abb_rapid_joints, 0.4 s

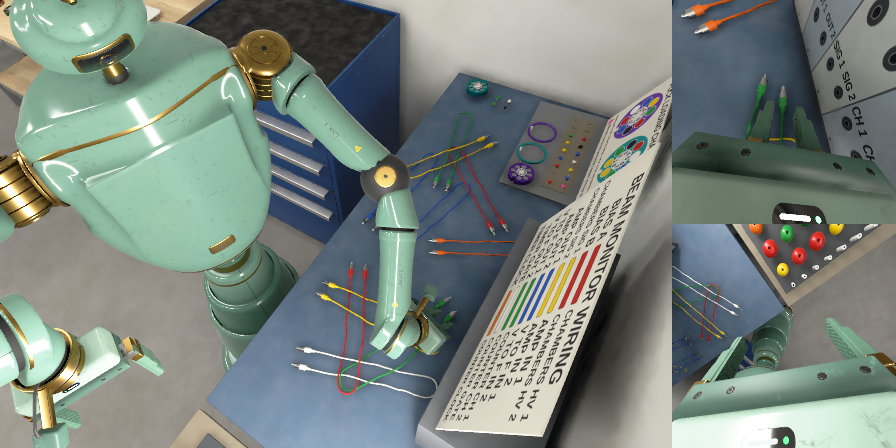R joints 120 48 -100 109 -108 115 -159, 419 -224 405, 0 0 -100, 0 -100 0, 110. L joints 70 18 -109 55 90 -107 -3, 509 319 38, -2 67 -74, 100 3 0, 28. Torso joints 427. Base. Camera 746 5 993, -52 23 -82, 55 83 -11
T_ROB_R: MoveAbsJ [120.0,48.4,-100.2,108.6,-108.5,115.0,-158.9], vmax, fine, tool0;
T_ROB_R: g_MoveTo 110.0;
T_ROB_L: MoveAbsJ [69.8,18.5,-109.1,54.9,89.8,-106.9,-3.0], vmax, fine, tool0;
T_ROB_L: g_MoveTo 28.0;
Set_torso [426.7];
Set_base [0.0,0.0,0.0];

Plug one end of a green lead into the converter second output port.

T_ROB_L: MoveAbsJ [69.6,18.7,-109.1,54.8,89.5,-106.4,-3.1], vmax, fine, tool0;
Set_base [0.2,-0.1,0.0];
